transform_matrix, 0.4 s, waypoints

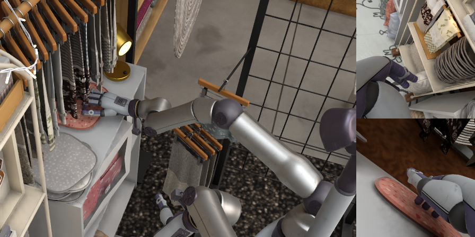R 834 -133 -14, 57 22 -79, 74 28 61, 0, tips 71 105 88, 27 98 126, 5 104 133, -16 97 127. L 336 209 256, 77 -30 -56, 11 -81 58, 106, tips 17 12 136, 28 -115 137, 6 -116 138, -18 -116 134. Camera -78 858 1547, 33 -57 -75, -80 -60 10
right matrix: -0.356 0.738 0.573 0.834 0.935 0.282 0.217 -0.133 -0.001 0.613 -0.790 -0.014; gripper: 0.000; thumb: 0.071 0.105 0.088; index: 0.027 0.098 0.126; middle: 0.005 0.104 0.133; ring: -0.016 0.097 0.127
left matrix: 0.628 0.110 0.770 0.336 0.507 -0.809 -0.298 0.209 0.590 0.577 -0.564 0.256; gripper: 0.106; thumb: 0.017 0.012 0.136; index: 0.028 -0.115 0.137; middle: 0.006 -0.116 0.138; ring: -0.018 -0.116 0.134

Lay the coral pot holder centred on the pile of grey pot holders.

right matrix: -0.356 0.746 0.562 0.833 0.935 0.283 0.216 -0.133 0.002 0.602 -0.798 -0.012; thumb: 0.070 0.106 0.088; middle: 0.005 0.102 0.133; ring: -0.016 0.096 0.127
left matrix: 0.628 0.111 0.770 0.336 0.507 -0.809 -0.297 0.209 0.590 0.577 -0.564 0.256
